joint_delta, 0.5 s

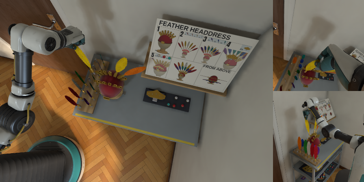R joints 75 29 55 7 -94 5, 607 -530 512, 1 2 -100, 89 -46 0, 0, tips 15 39 124, 17 52 125, 6 45 62, -10 43 56, -22 41 51. Torso joints 449. Base. Camera 207 -776 1171, 28 -2 -96, -2 -100 1

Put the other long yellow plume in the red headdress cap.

R478522529525543429500t502510497i502489496m500500501r500500500l500500500 B500500500
